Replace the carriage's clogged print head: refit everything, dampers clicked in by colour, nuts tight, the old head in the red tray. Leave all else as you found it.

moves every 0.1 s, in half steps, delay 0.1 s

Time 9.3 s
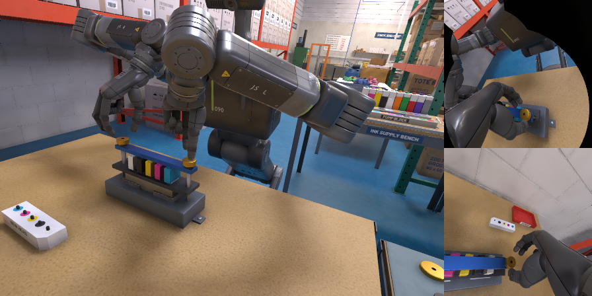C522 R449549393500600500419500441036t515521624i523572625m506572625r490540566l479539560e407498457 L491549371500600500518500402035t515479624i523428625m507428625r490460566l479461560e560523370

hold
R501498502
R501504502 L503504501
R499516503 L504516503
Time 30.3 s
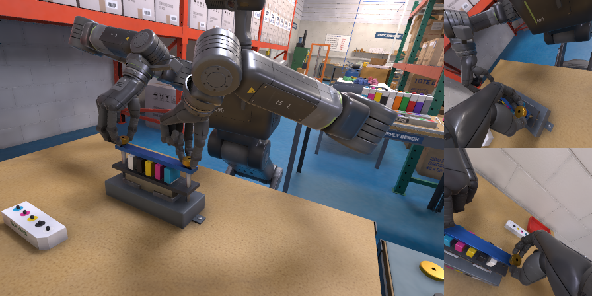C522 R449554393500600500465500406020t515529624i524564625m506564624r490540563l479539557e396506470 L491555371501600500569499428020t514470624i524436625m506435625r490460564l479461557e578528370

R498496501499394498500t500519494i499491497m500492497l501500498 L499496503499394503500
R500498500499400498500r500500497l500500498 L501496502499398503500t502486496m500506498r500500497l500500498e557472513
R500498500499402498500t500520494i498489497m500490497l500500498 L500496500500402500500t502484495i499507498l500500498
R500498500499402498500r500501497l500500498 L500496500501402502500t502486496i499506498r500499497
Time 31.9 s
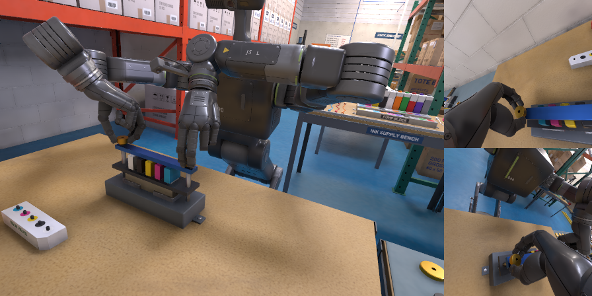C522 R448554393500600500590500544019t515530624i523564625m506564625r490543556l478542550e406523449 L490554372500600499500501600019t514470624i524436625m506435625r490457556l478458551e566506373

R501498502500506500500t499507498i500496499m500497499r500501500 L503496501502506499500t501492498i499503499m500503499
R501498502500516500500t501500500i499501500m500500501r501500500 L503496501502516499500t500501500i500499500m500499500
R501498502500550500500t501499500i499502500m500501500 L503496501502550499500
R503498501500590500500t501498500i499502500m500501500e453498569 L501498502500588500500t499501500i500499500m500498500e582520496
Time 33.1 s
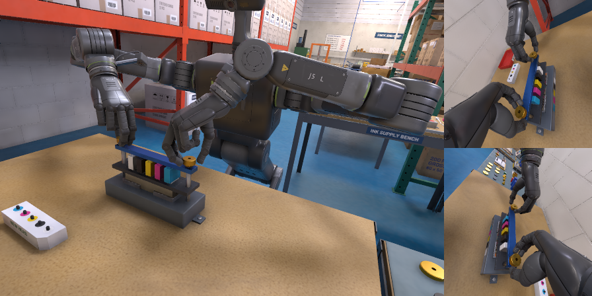C522 R448554393500600500541500409028t515525624i523568625m506568625r490541561l478540554e392512478 L490554371501600500600499497028t514475624i524432625m506432625r490460561l478460555e590521373

R503498501500600500500r500500502l501498504 L501500502500600500500r500500502l500500503
R503496501500604500500r500500502l501499503 L501498502498604501500r500500502l500500503
R501498502500612500500r500500502 L501498502500612500500r500500502
R500496500500620500500t500504500i500495500m500495500r500500503l500500502 L501500502500618500500t501495500i500503500m500505500r500500503
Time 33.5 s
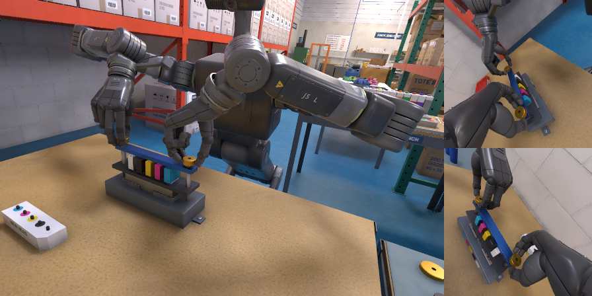C522 R449554393500600500483500401029t515525624i523568625m506569625r490541563l479539558e396505471 L490554371500600500581500441028t514475624i524432625m506431625r490460563l478461558e578528370

R500498500498624501500e565456406 L501498502500622500500l501500501e384494499
R501496502498600501500i500495500m500495500 L501498502500600500500i500504500
R502496504501548502500t501503499i500499499m500499499 L499496503499548498500t500501500i500504500m500500501
R501498502503488501500t502512497i499496498m500496498r500500498l500501498 L499498503497486499500t499493498i499501500m500503499l500500499
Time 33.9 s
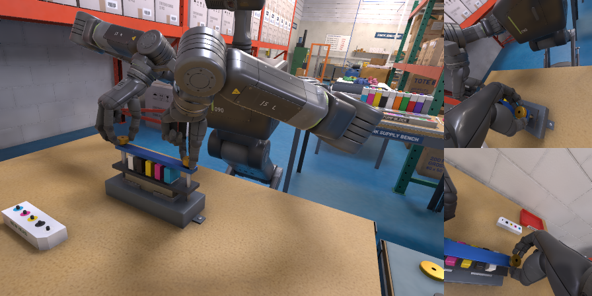C522 R448554392500600499422499437023t514526624i524564626m506564626r490541565l478539559e406499458 L490554371500600501522501402023t516473625i524435625m506435625r490460566l479461560e561527370

R501498502502430499500t503520494i499492497m500493496r500500497l501500497 L501498502497430499500t500484495i499504498m500507497r500500497l500500497
R501498502500396500500t503522493i499490497m500492496l501501497e443536579 L503498501498396501500t500484496i499503499e598502497
R501496502500382500500i499489497m500491497r500500497l501501497 L501498502500382500500t502485496i499505499r500500497
R501496502498384501500m500492497r500500497 L501496502500384500500t502482495i499506498m499508497r500500497l501499498
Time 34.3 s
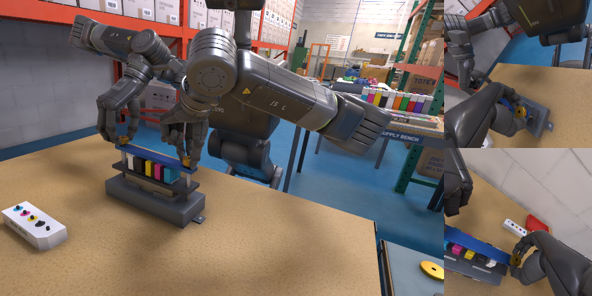C522 R449554393500600500459500409020t515529624i524564625m506563624r490541563l479539556e397504470 L490554371501600500564499423020t515471624i524436625m507435625r490460563l479461557e576528370

R501496502499392498500l500500498 L501496502501392502500t503480494i499508498m499509497r500500497l501499498
R501496502499398498500r500500497l500500498e479538536 L501496502499398503500t502485496i499505499m500507498r500500497l501499498e564472513
R501496502500402500500 L501496502499402503500r500500497l500500498
R501498502498402501500r500501497l500501498 L499496503498402501500i499506498l500500498
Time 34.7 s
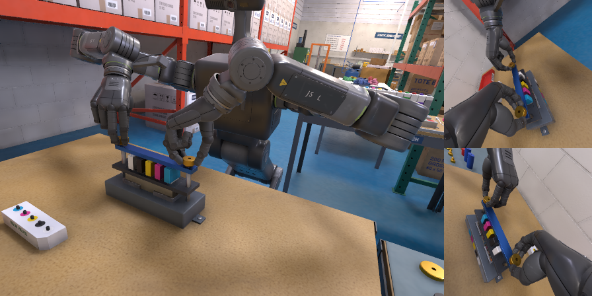C522 R448554393500600501530501405019t515529624i524564625m506563624r490541559l479540554e392512477 L491554371501600500599499485020t515471624i524435625m506436625r490460560l479460555e590523372

R501498502498400501500 L499498503501400502500r500499497l500500498
R501498502500396500500 L501498502501396502500t502483495i499507498m499508497l500499498
R501498502500392500500r499501499l500501499 L501496502501392502500t503480494i498507498m499509496
R501498502500386500500 L501496502500386500500t503479492i498509497m499510495r499499499l500499499
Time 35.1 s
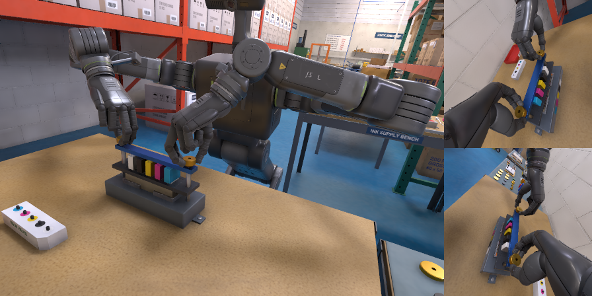C522 R448554392499600500583501444019t516529624i524564625m506563624r490542557l479541552e393520470 L491554372500600500586500550020t515470624i524436625m506435625r491459557l479459552e588517373

R502496504500380500500 L498496501500382500500t503479493l500499499
R502496504500376500500e554508403 L500496500500378500500m500510496r499498499
R502496504500386500500t501515496i498492498m500493498r500501499 L500496500498386501500t502484495i499507498m500507497r500499500e397448508
R502496504500432500500t500505499i499497499m500498499r500501500 L501496502498430501500t501494499i500502500m500502500
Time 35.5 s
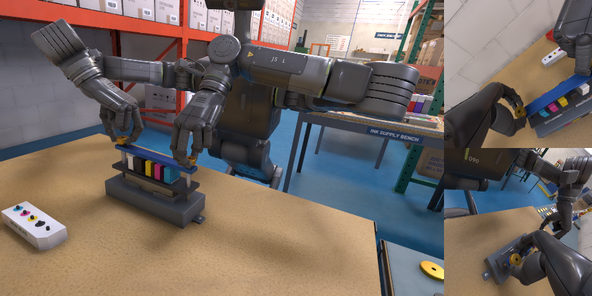C522 R449554392500600500596500529020t516529624i524564625m506564625r490542556l478542551e403523452 L490554372500600500516500599019t515471624i523436625m506436625r490458556l478458551e570510372

R502496504501486502500t500499500i500501500m500501500r500499500 L501496502497486499500t500500499i500499500m500499500r500501500l500501501
R500498504499550503500m500502500r500499500 L503498501502548499500t500501500i500498500m500499500r500501500e546508498
R501498502499594503500t500499500i500502500m500502500 L503498501502592499500t500501500i500498500m500498500
R499498503500618500500t501499500i500502500m500502500e446494593 L501496502502616499500t500501500i500497500m500497500
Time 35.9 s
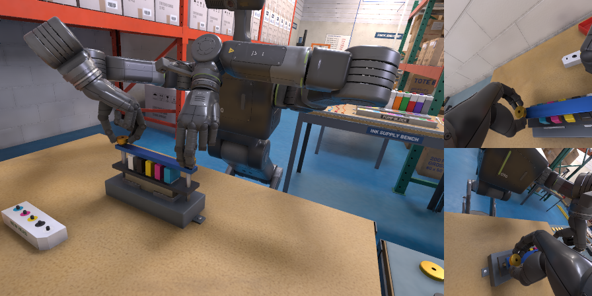C522 R448554393499600500598501520024t515527624i524566625m506566625r490542556l478542551e400523457 L490554371500600500525500597024t516473624i524434625m506434625r490459556l478459552e575509372

R501498502499622498500i500502500 L501498502500622500500
R501498502497616499500 L501498502501618502500t500501500i500499500r500500501
R501498502497608499500e478462569 L503500501501608502500i500501500
R500496500497604499500 L502498499501604502500t500501500i500501500r500500503l501501502
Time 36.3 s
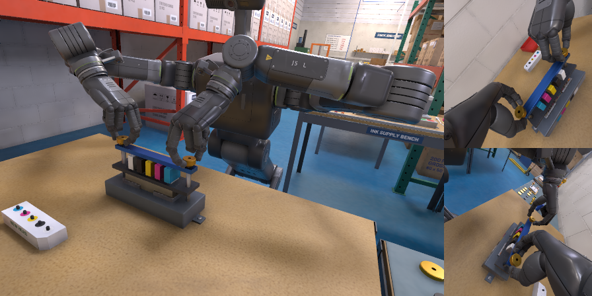C522 R449554393499600500583501444026t516526624i524568625m506567625r490542556l478542551e392518473 L490554372501600500586499550027t515474624i524432625m506432625r490459557l478459552e590517373

R501496502499600498500m500501500r500499502l501498502 L502498499501600502500t500501500i500500501r500500504l501502503e505530497
R503496501499598498500t499499500i500501500r500499506l501498503 L500496500501598502500i500499500r500501503l501501505e479542491
R503496501499598498500l501498506 L498496501501598502500i500499500r500500502
R501498502500598500500m500501500e516470475 L501500502500598500500r500500502l500500503e466530491
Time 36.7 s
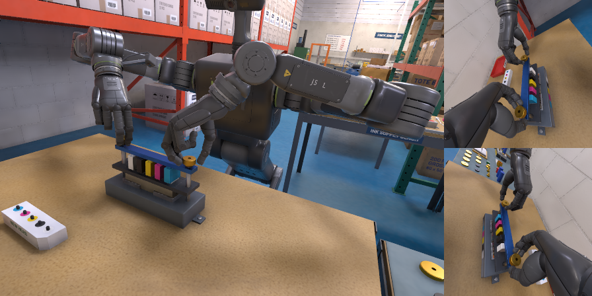C522 R448554393500600500522500402028t515525624i524568625m506568625r490541561l479540555e393509477 L490554371501600500597499477028t515475624i524432625m506432625r490460561l479460556e587525372

R501498502500604500500r500500502e522486447 L501500502500604500500r500500502e427526487
R503496501498614501500r500500504l500500503 L501498502500614500500r500501504l500501503
R502498499498620501500t500504500i500495500m500496500 L499498503500620500500t500495500i500504500m501505500
R502496499500622500500 L500496500500622500500
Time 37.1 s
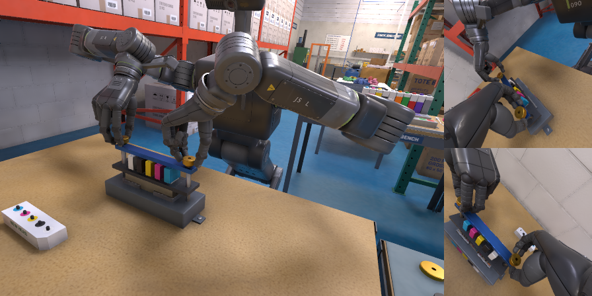C522 R448554393500600500459500409028t515525624i524569625m506569625r490540565l479539559e399505465 L490554371500600500564500423028t515475624i524432625m506432625r490460564l478461559e571529369

R502496504500590500500t500501500i500495500m500496500 L502498504499588498500i500504500e414488505
R502496504501536502500t501501500i499500500m500501500 L502498504499536498500t500499500i500499500m500501500
R502498504501474502500t502510498i499497499m500497499r500500498l500500499 L502498504497474499500t500489497i499503499m499504498r500499499l501499498
R501500502502420499500t502519495i498493498m500493497r500500497l501500497e454522559 L501498502497420499500t501481494i499508498m499508497r500500497
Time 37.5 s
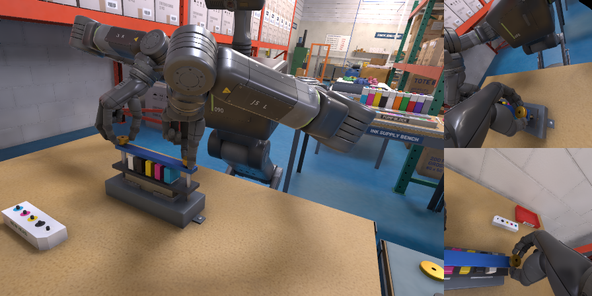C522 R448554392500600499423499436024t514526624i524565625m506565625r490541566l479539560e404503458 L490554371500600500523500403023t516473625i524434625m507435625r490460566l478461560e563528370

R501498502502392499500t502522493i499489496m500491496 L501498502500390500500t502476492i499510497m499510496l501500497
R499498503500384500500r500500497l501501497 L501498502500382500500r500500497l501500497
R499498503497386499500t501521493i499488496m500491497r500500497l501500498e458544573 L501498502499386503500i499510497m500511496r500500497e593488509
R499496503497390499500l500500498 L501496502499390503500r500500497l501500497
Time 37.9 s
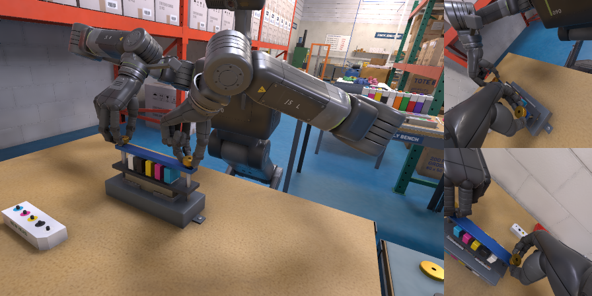C522 R449554393499600501491501400019t516529624i524564625m506564624r490541562l479540556e394510473 L490554371501600500586499449019t514470624i524436625m506436625r490460562l479461556e581528371

R500496500499394498500r500500497l500500498 L501496502499396503500t503481494i498508498m500509497r500500497l500500498
R500498500500400500500t500520494l500500498 L501498502501400502500t503483495i498507498m500508497l500500498
R500496500499400498500 L501498502500400500500t503481494i498508497m500509496r500499497l500500498e523462508
R501498502499400498500r500501497l500501498 L501496502500400500500t503483495i499508498m500508497l500499498
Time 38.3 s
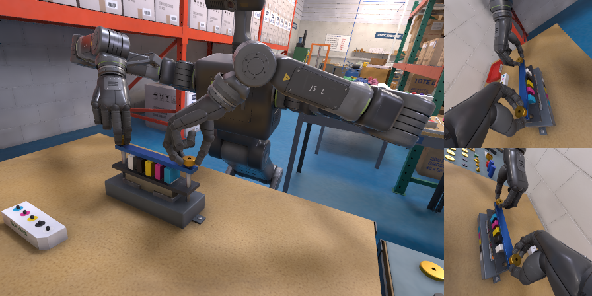C522 R448554393499600500550501413019t516529624i525564625m506564625r490540559l479540554e392517476 L491554371500600500600500507020t515471624i524436625m506436625r491460559l479461554e591522373

R501498502500396500500 L499496503500398500500t503481494i499509497m499510496e478468498
R501498502500390500500 L499498503501390502500t503478493i498511497m499511496r499499499l500499499
R501498502500384500500 L501498502499384503500l500499499
R501498502500380500500t500520493r499501499l500501499 L501496502498378501500r499498499
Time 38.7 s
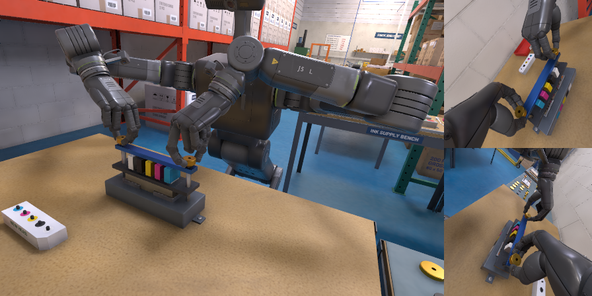C522 R448554393500600500597500476019t515530624i525564625m506564625r490541557l478541552e396523464 L491554372500600500564500576019t515470624i524436625m506436625r490459557l479459552e583516372

R501498502500378500500 L498496501500376500500l500499499e386458500
R501496502500394500500 L500494500500394500500e401446510
R502490504500436500500 L501490502499436498500e441448513
R502488504501476502500 L501488502499476498500e479462511
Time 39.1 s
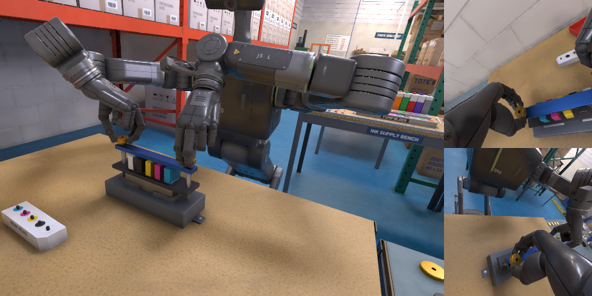C522 R448554392501600500592500540019t515529624i525564625m506564625r490542556l478542551e405524449 L490554371500600500505500600019t515471624i523436625m506436625r490457556l478458551e566507373

hold
hold
Rm500489495r500501500 Lt503479493i499509497m500509496
hold
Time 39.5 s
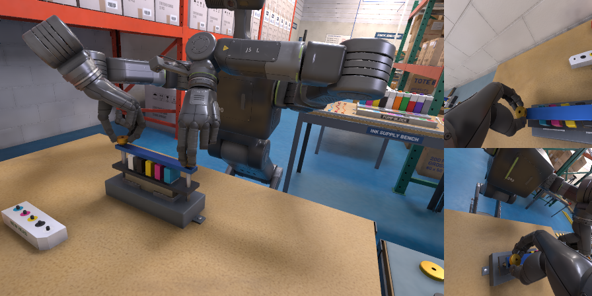C522 R448554393500600500590500544019t515529624i525563625m507564625r490543556l478542551e406523449 L490554371501600500501500600019t515471624i524436625m506436625r490457556l478458551e566504373

Rt501517494i498491497m500491496 Lt502483495i499507498m500508497
R501494502498506501500t500507498i499496499m500496499 L501494502498506501500t501493498i499503499m500503499
R501500502498516501500t500499500i500501500m499500500r500499500 L501498502498516501500t500501500i499500500m500499500
R501500502500550500500i500501500m500501500 L501500502500550500500i500499500
R501500502500588500500t500499500i500502500m500502500e454504566 L501502502502588499500t500501500i500498500m500498500
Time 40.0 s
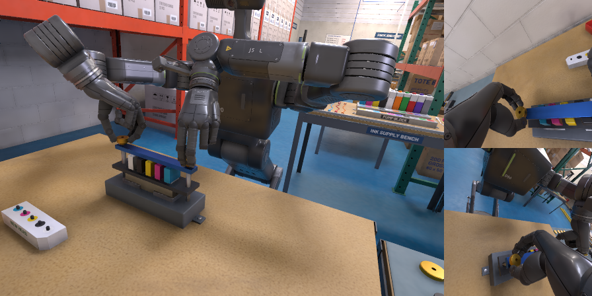C522 R449554393499600500595501531023t514527624i525565625m506566625r490542556l478542551e404524452 L490554371500600499514501599023t516473625i523435625m506435626r490457556l478458551e570505373

R501500502500614500500t501499500i500502500m500502500 L504502503502614499500t500502500i500498500m500498500
R501500502499620498500t501498500i500502500m500502500 L504500503502620499500t499503500i500496500m500497500e598546501
R501500502499616498500t500498500 L503500501500616500500i500498500
R501498502499610498500e474466573 L503500501501610502500r500502502l500501501
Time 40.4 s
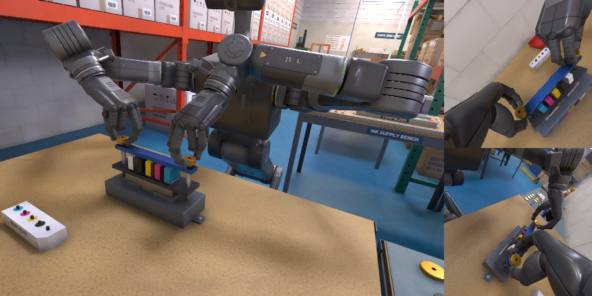C522 R448554393499600500590501455027t515526624i525567625m506568626r490542556l478542551e394523468 L490554371501600500579499561029t515476625i523432625m506432626r490457556l478458551e587513373

R501500502499604498500i499501500r500500503l500498504 L501500502501604502500r500502506l501502505
R503498501497600499500r500499504l500499503e494452540 L501500502503600501500t500499500r500500505l500501504
R501498502500598500500i499501500r500499507l501498506 L501500502500600500500r500500503l500501503e478552489
R501496502500598500500 L501498502500600500500r500500502l500500502e460560485
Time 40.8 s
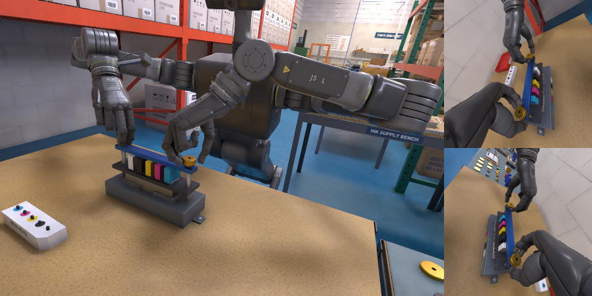C522 R448554393499600500541500409028t515525624i524568625m506568626r490541561l478540555e392514477 L490554371501600500600499497029t515475625i523432625m506431626r490459561l478460555e590522373

R501498502500600500500r500499504l500500503e514480472 L501500502500602500500r500500502
R503498501499608498500r500500502l500500502e518494449 L501500502500606500500r500500502l501500502
R503496501499614498500r500500502 L501498502500614500500r500500502
R503496501500622500500t500505500i500496500m500494500r500500502l501499502 L501498502500620500500t500494500i500505500m501506500r500501503l501501503
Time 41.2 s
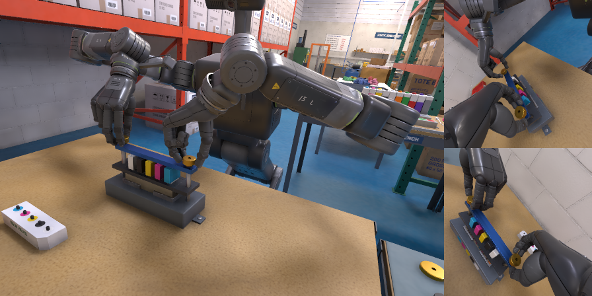C522 R449554393501600500471500404028t515525624i524568625m506568626r490540565l478539558e396510469 L490554371500600500573500432028t515475625i523432625m506431626r490459563l478460557e577528370

R503496501501624502500l501500501e565460401 L501498502500622500500
R501496502499596503500i500496500e556460427 L501498502500594500500i500505500
R501498502499542503500t502504499i500499500m500498499 L502496504499542498500t500494498i500501499m500502498
R501498502501480502500t503513497i499496499m500494497r500500498l500500498 L502498504499480498500t500486495i499505498m499506496r500500498l500499498
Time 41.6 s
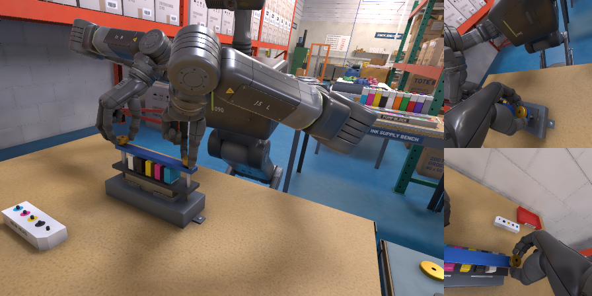C522 R448554392500600499422499438023t513527625i524565625m506564626r490540566l479539560e405503456 L490554371500600501521501402022t516473625i524436626m507435626r490460566l479461560e561528370

R501498502502426499500t504521493i499492497m499491495r500500497 L501498502497426499500t501480493i499507497m499508496r500500497l501500497e568502495
R501498502502394499500t504523493i499491497m499490496l501500497e444536581 L501498502498394501500t501478493i499508498m499509497l501500497
R501498502500382500500t503523492i499490497m499490496r500500497 L501496502498382501500t502481494i499507498m500508497r500500497l501500497
R501496502498384501500t501520494i499491498m500491497r500500497l501501497 L499496503501384502500t501485496i499505499m500507498r500500497
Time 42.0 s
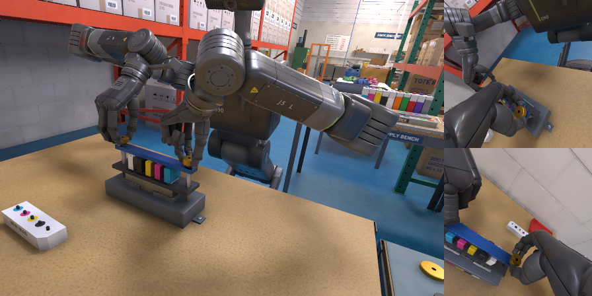C522 R449554393500600501471500404019t516529624i524564625m505563625r490540563l479539557e396509469 L491554371501600499573499432020t515471624i524436625m506436625r490460563l479461556e577528370

R501498502499392498500t501521493m500490496e470538557 L499496503501392502500l500500498
R500498500500394500500t501522493i498490497r500500497l500500498 L501496502501394502500r500500497l500500498
R501498502500396500500l500500498 L501496502499398503500l500499498
R501498502498396501500r500501497l500500498e498530492 L501496502501398502500t502483495i499506498m500507497r500499497l500499498e525462509
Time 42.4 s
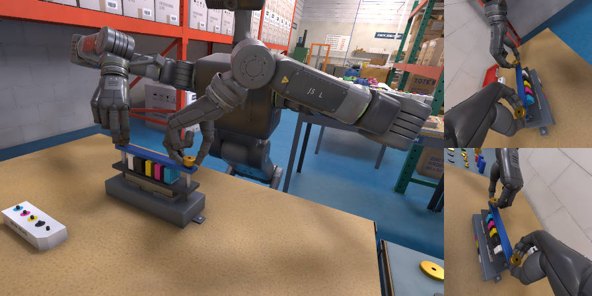C522 R449554393500600501549501413019t516529624i524564625m505563625r490540559l479540553e392516476 L490554372500600499600500506020t515471624i524436625m506435625r490460559l479460553e590525372

R501498502499398498500 L501496502500398500500t502481494i499508498m500509496l500499498
R501498502500396500500t500521493r500501498l500501498 L501496502500394500500t503479493i499509497m500510496e476470497
R501498502500392500500 L500496500500390500500t503479493r500499499l500499499
R501498502498384501500t499519494r500501498e535516417 L500496500501384502500l500499499
